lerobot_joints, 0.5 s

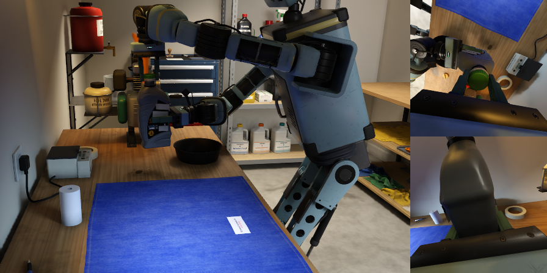R joints 61 11 -73 95 -41 -55 -100, 576 70 970, 94 33 -2, 33 -94 1, 55. L joints 120 10 -85 58 97 -102 157, 585 74 1118, -3 -1 -100, 95 32 -4, 41. Torso joints 461. Base. Camera 413 1581 1353, -2 -96 -29, -100 1 2
{"right_j1.pos": 61.3, "right_j2.pos": 10.9, "right_j3.pos": -72.8, "right_j4.pos": 95.0, "right_j5.pos": -40.5, "right_j6.pos": -54.8, "right_j7.pos": -100.0, "right_grip.pos": 50, "left_j1.pos": 120.0, "left_j2.pos": 10.4, "left_j3.pos": -84.8, "left_j4.pos": 58.0, "left_j5.pos": 97.1, "left_j6.pos": -102.1, "left_j7.pos": 157.5, "left_grip.pos": 38, "t1.pos": 461.3, "forward.pos": 0.0, "left.pos": 0.0, "turn_left.pos": 0.0}

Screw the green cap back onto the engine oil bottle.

{"right_j1.pos": 61.5, "right_j2.pos": 11.0, "right_j3.pos": -73.1, "right_j4.pos": 95.0, "right_j5.pos": -40.7, "right_j6.pos": -54.8, "right_j7.pos": -100.4, "right_grip.pos": 45, "left_j1.pos": 119.0, "left_j2.pos": 11.8, "left_j3.pos": -84.8, "left_j4.pos": 60.4, "left_j5.pos": 96.6, "left_j6.pos": -101.4, "left_j7.pos": 156.2, "left_grip.pos": 29, "t1.pos": 461.4, "forward.pos": 0.1, "left.pos": -0.1, "turn_left.pos": 0.0}
